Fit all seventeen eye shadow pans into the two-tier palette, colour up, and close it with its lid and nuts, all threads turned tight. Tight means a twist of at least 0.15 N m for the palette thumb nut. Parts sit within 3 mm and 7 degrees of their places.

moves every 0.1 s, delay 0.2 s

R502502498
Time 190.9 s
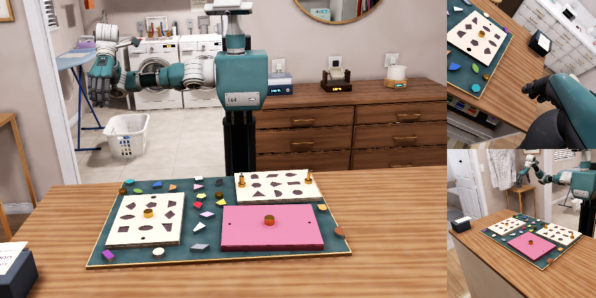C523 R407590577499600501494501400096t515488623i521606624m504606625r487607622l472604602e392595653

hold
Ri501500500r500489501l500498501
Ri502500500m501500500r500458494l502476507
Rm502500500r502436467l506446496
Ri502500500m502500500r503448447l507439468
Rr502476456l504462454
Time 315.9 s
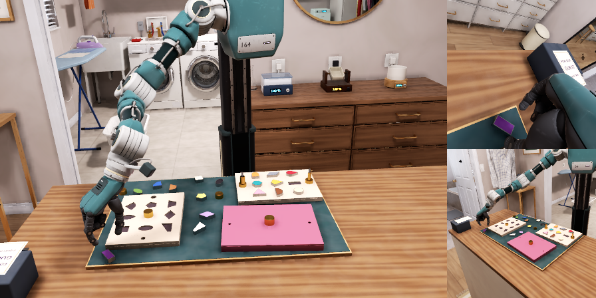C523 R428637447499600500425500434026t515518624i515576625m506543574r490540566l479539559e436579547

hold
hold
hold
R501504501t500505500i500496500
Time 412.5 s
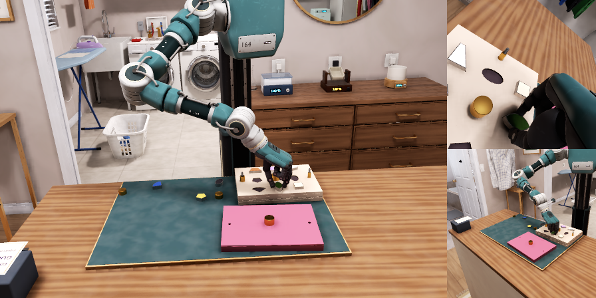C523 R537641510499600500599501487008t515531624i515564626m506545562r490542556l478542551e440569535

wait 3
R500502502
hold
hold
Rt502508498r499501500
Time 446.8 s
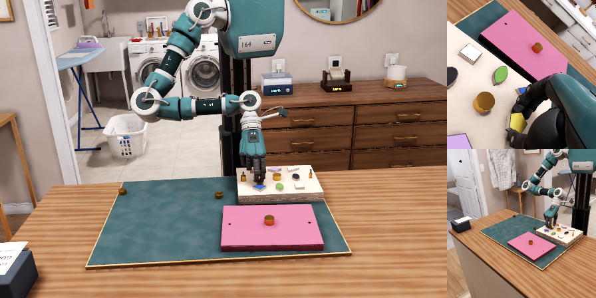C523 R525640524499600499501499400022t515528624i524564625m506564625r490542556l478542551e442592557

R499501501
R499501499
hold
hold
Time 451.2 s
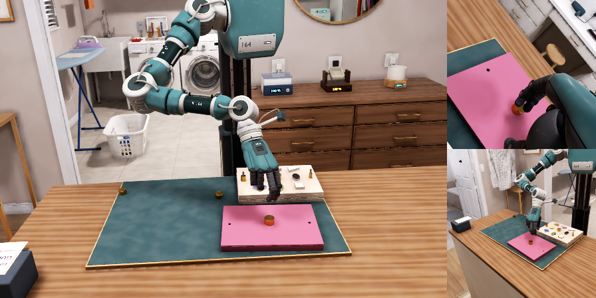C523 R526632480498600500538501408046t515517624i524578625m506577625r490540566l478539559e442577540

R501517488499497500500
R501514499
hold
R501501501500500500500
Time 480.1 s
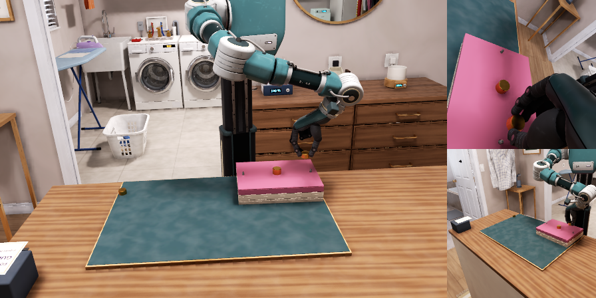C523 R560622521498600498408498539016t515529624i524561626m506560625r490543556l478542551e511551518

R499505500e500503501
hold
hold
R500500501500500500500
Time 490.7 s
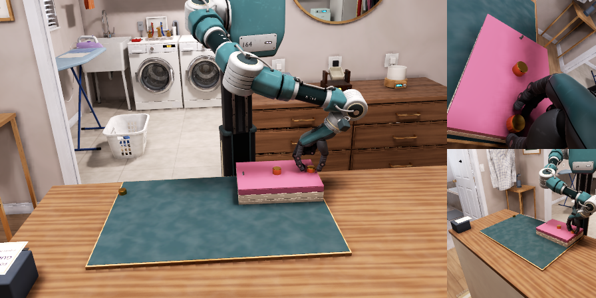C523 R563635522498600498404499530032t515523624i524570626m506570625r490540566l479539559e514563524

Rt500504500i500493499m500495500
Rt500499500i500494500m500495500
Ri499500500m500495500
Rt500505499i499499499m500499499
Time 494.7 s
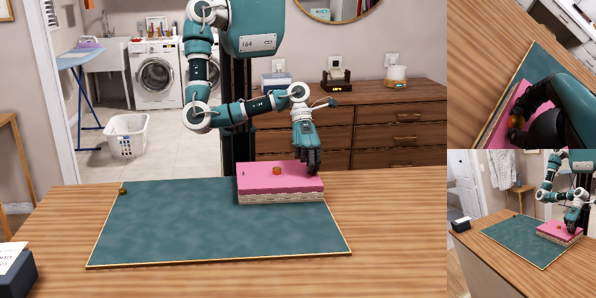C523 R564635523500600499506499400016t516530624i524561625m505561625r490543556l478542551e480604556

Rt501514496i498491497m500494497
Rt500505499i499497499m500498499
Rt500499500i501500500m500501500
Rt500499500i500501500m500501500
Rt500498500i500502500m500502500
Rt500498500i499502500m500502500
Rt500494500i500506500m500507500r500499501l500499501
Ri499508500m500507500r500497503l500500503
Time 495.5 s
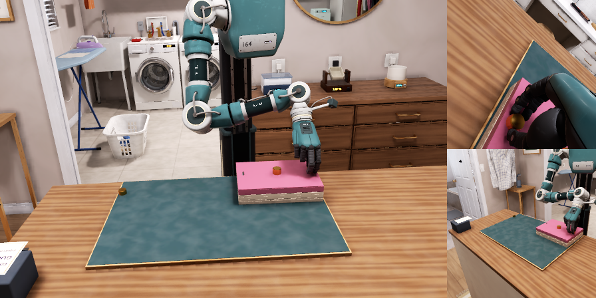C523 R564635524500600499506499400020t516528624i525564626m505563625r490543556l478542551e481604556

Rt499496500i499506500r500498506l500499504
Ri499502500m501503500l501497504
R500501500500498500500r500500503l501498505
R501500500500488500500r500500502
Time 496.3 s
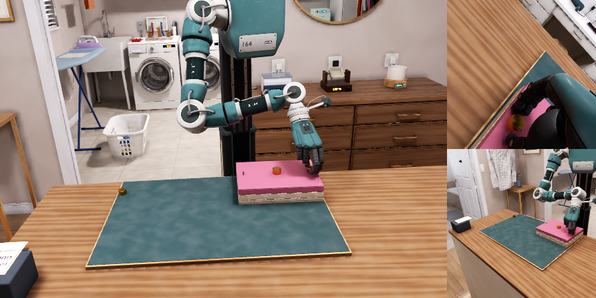C523 R564635524499600499524499403034t515522624i523571626m506571625r490540563l479539558e476602553

R500500501501441499500e467457463
R501500501501445499500
R501500500500449499500
R501500501501452499500
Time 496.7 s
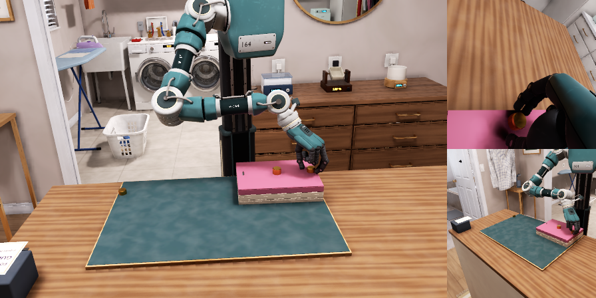C523 R563635524498600500590502457034t515522624i523571626m506571625r490540566l478539560e461589540

R501499500501455499500
R502499501501456499500
R502500501500453500500
R501501501500450500500
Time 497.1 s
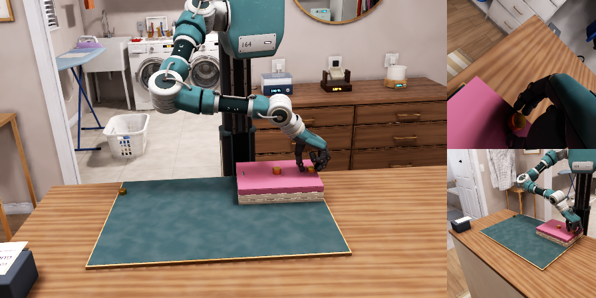C523 R563636523498600500597502523034t515522624i523571626m506571625r490540566l478539560e461574528

R501501501501447500500e543491487
R501501501501443500500
R502500501500441500500
R501501502500440500500
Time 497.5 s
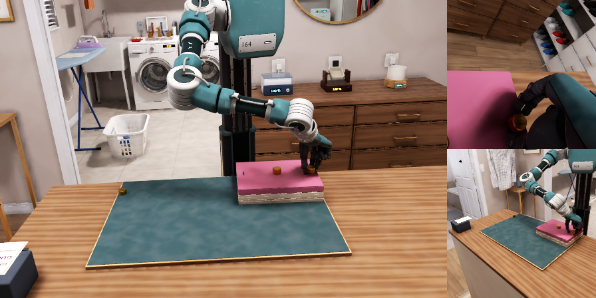C523 R563635523498600499558502582034t515522624i523571626m506571625r490540566l478539560e475570523

R500501502500440500500e556482496
R500501502499440500500
R500501500499441501500e546481502
R499501500499441501500e537489505
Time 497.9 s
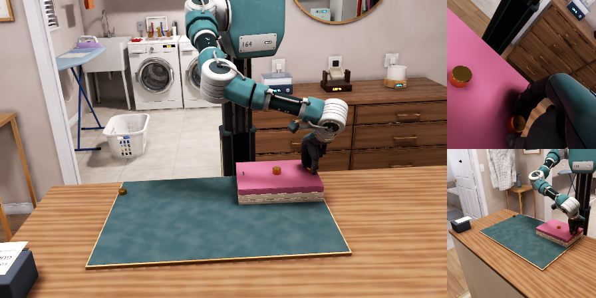C523 R563635522498600499476501597034t515522624i523571626m506571625r490540566l478539560e498566521

R499501500499448501500
R499501501499462501500e513502505
R499501500499474500500
R498501500500480500500
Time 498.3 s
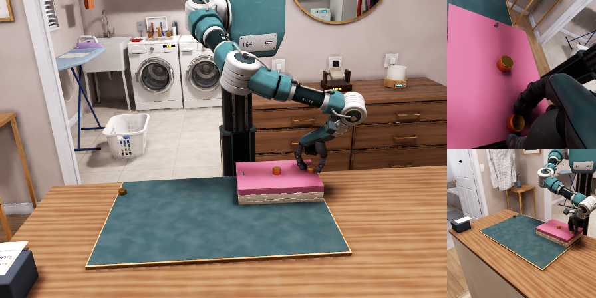C523 R563635522498600498415499553034t515522624i523571626m506571625r490540566l478539560e513562523

R499500500500486500500
hold
R500501501
R499501501499500500500
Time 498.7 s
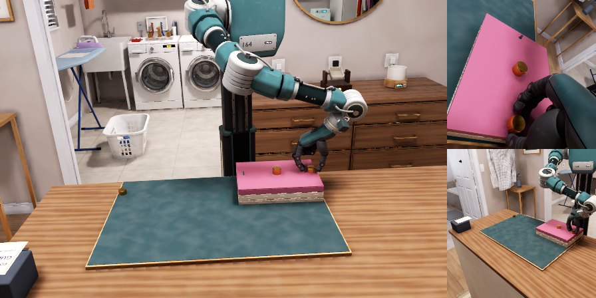C523 R563635522498600498405499530034t515522624i523571626m506571625r490540566l478539560e514562524

hold
hold
Rt500505500i500494500m500495500
hold
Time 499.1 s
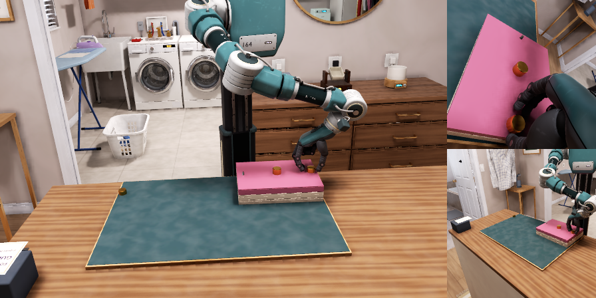C523 R563635522498600497404499530034t515522624i523571626m506571625r490540566l478539560e515562524

Rt500505500i500494500m500495500
Rt500505500i500494500m500495500
Rt500499500i500494500m500495500
Rt500499500i500494500m500495500
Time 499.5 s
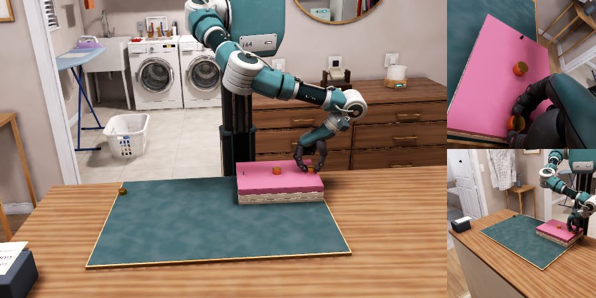C523 R563635522498600497405499530024t515527625i523564626m506566625r490540566l478539560e515562524

Ri500499500m500495500
Rm500495500
R500501501t500503500i500496499m500499500
Rt501511498i499492498m500497498r500500499l501500499
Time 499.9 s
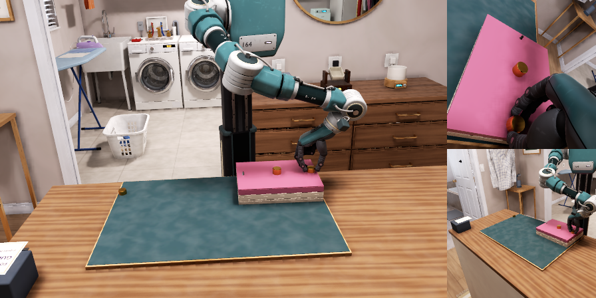C523 R562635522498600497405499530020t515525625i524561626m507560626r490540566l478539560e514562524

Rt501517496i499490497m499494497r500500497l501500497
Rm499494497
Rt502516496i498490497m499493497r500500497
Rm500493497r500500497l501500497
hold
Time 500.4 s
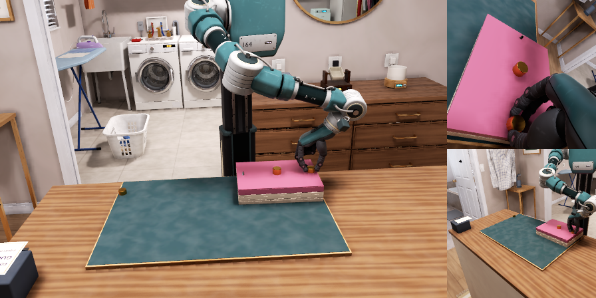C523 R563635522498600497405499530017t515528625i525560626m506559625r490540563l479539557e514562524

Ri498489497r500500497
R500501501500507500500r500501497l500500498
R500501501500519500500
R500501501500535500500t502517495i497489496r500501498l500501498
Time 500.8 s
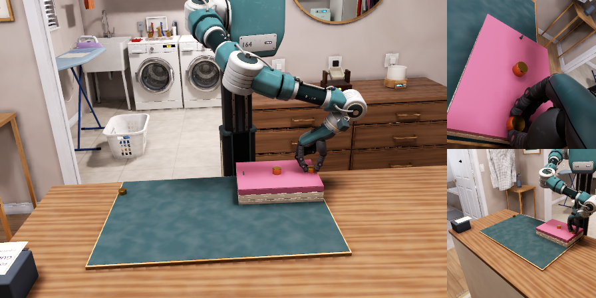C523 R563635522498600497405499530016t515528625i524559626m506559625r490540560l479539554e514562524

R500501500500548500500r500501498e482503496
R500501500500556500500
R500501500500559499500t504519495i498488496m499492497r499501499l500501499e462507494
R499501500500560499500t504520494i498487495m499491496r499501499
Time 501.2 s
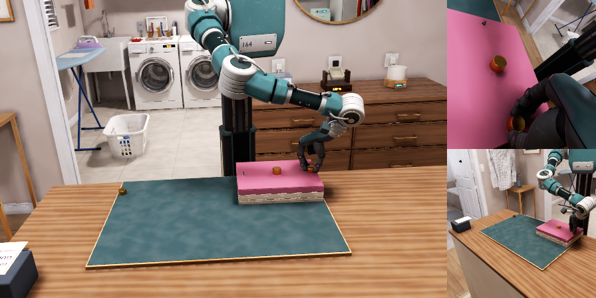C523 R563635522497600498435500576016t514528625i524559626m506559625r490541557l479540552e511565524

R499501500500559500500t504521494i498486495
R499501500500559500500i497486495m500490496r500502499l500501499
R499501500499559500500t505521493
R498501500499559500500
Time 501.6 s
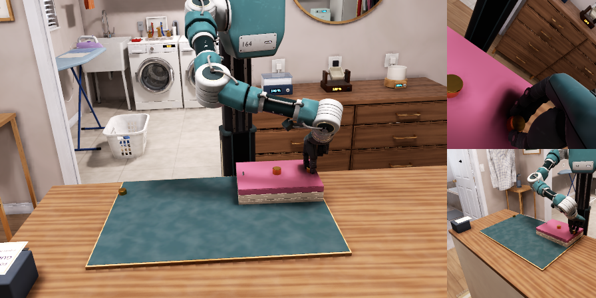C523 R563635523497600499514501599016t513529625i525559626m506559625r490542556l478541551e494570522

R498501500499558499500
R498501501499555499500e453502511
R498501501499549499500
R498501502500545500500
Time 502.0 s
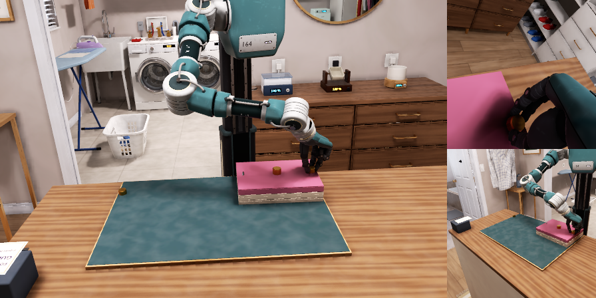C523 R564636523498600500583502556016t514529624i525560626m506560626r490543556l478542551e471575526

R498501502500544500500
R499501502499545500500
R499501503499547501500t506520494i497485494m499489495
R499501503499552501500
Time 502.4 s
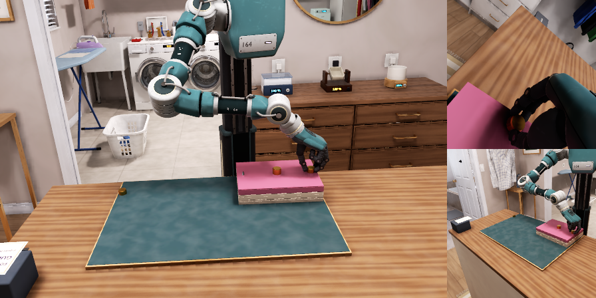C523 R564636523499600501600501493016t514529624i525560627m506560626r490543556l478542551e460578531

R499501502499557501500
R499501502499559501500
R499500502499557501500e542532529
R499500503499544501500
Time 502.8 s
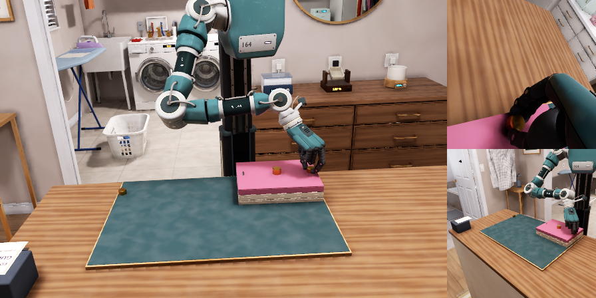C523 R564635523500600500568500427016t515529624i525560626m506559625r490543556l478542551e462592544

R499501503499530501500
R499501502500521501500
R499501503500516502500
R499501503500510502500i496484494m500492496
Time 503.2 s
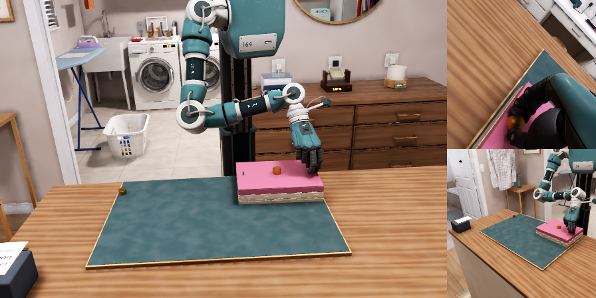C523 R564635523501600499518499402015t516529625i525560626m506559625r490543556l478542551e476603554

hold
hold
Rt501514496i497488496m500494497
R500500503t500504499i499497499m500498499
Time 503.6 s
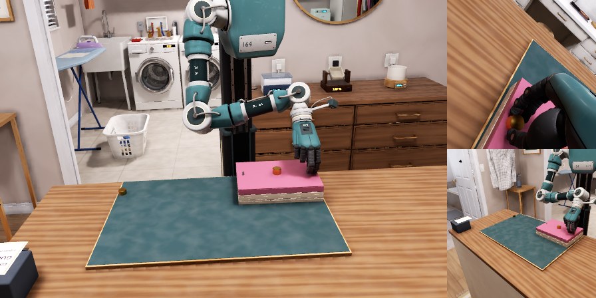C523 R564635523500600499505499400015t516529625i525560626m506558625r490543556l478542551e481604556

Rt500499500i500501500m500501500
Rt500499500i500501500m500501500
Rt500498500i500501500m500501500
Rt500497500i500501500m500502500
Rt500494500i499507499m500507499r500499502l500499501
Rt499494500i500511498m500511499r500498504l500498504
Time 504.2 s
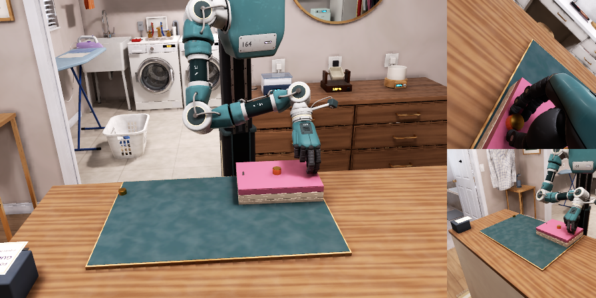C523 R564635524500600499505499400020t516527625i526563627m506561626r490543556l478542551e481604556

Rt499497500i498509498m500509500r500496505l501497504
R500501500t499500500i498503500m500504501r500498506l501499505
R500501500500497500500r500500504
R501501500499486500500i500498500m500499500r500501503l500500503
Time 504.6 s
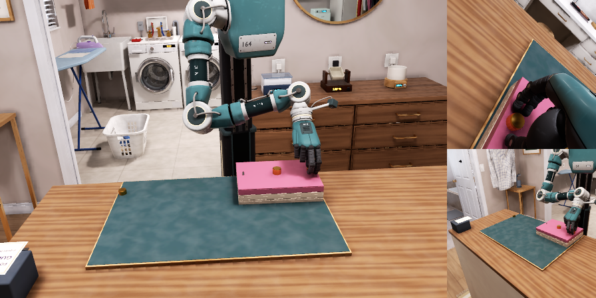C523 R564635524500600499506499400035t516522625i525572625m506571625r490541559l478540554e481604557

R500500500499472500500r500500502l500499502e473487483
R499501500500457500500i500499500r500500502l500500502
R499501500501446500500r500500502
R500501501501441499500e458462465
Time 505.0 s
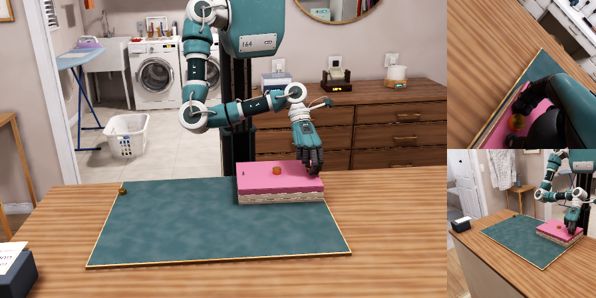C523 R564635524499600498525499403034t515522625i524571625m506571626r490541564l478539558e476602554

R500500501501441499500l501500501
R500500500500446499500
R501499500500450499500
R502500501501453499500
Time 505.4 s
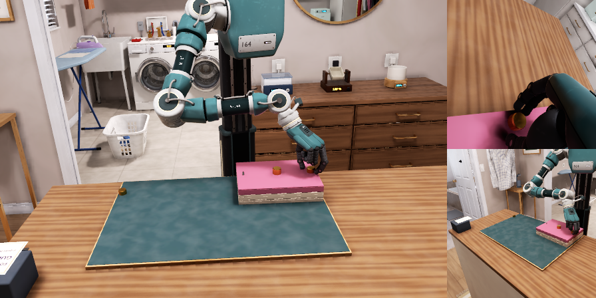C523 R563636524498600500587502451034t515522625i524571626m506571625r490541566l478539559e460588540

R502500501501454499500
R502500501501455499500e520475477
R501500501500453500500
R501500501500450500500
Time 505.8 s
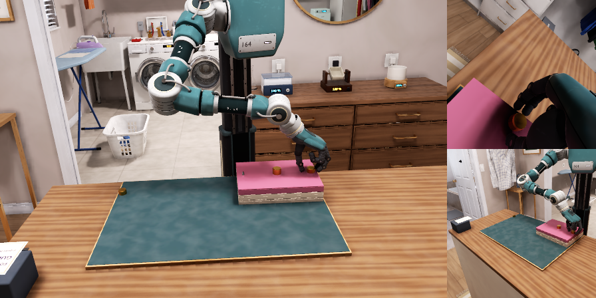C523 R563636524498600500599502517034t515522625i524571626m506571625r490541566l479539560e461574528

R502500501501446500500
R502500501501443500500
R501500501500441500500
R500501502500440500500e557486494
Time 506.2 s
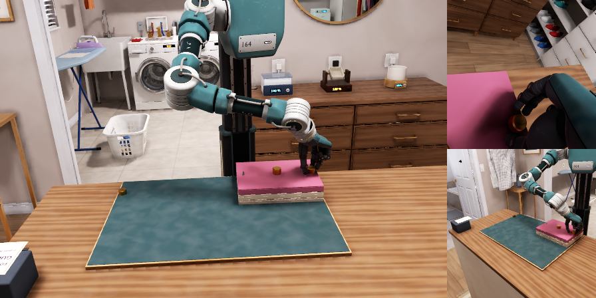C523 R563636523498600499564502577034t515522625i524571626m506571625r490541566l479539560e475570523

R500501502500440501500e557480496
R500501501499440501500
R500501500499441501500e546482502
R499501500499441501500e536490505
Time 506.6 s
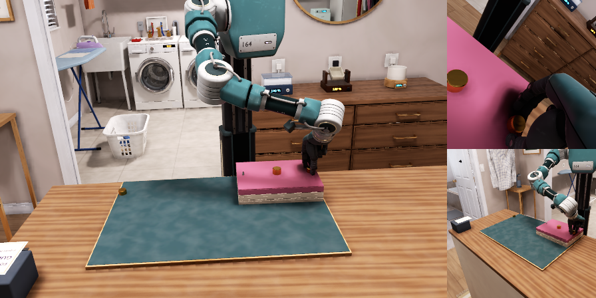C523 R563635523498600499485501599034t515522625i524571626m506571625r490541566l479539560e498566521

R499500500499449501500
R499501501499463501500e511503506
R499501500499475500500
R498502500500481500500
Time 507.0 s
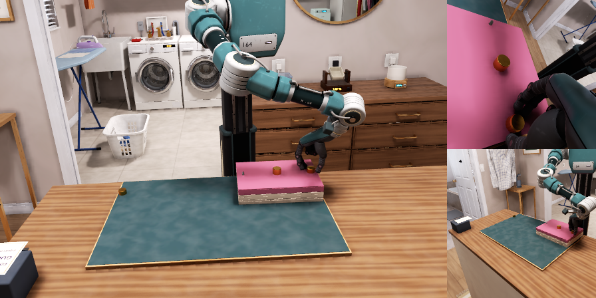C523 R563635522498600498418499557034t515522625i524571626m506571625r490541566l479539560e513562523

R499501500500487500500
hold
hold
Rt500501500i500499500m500499500
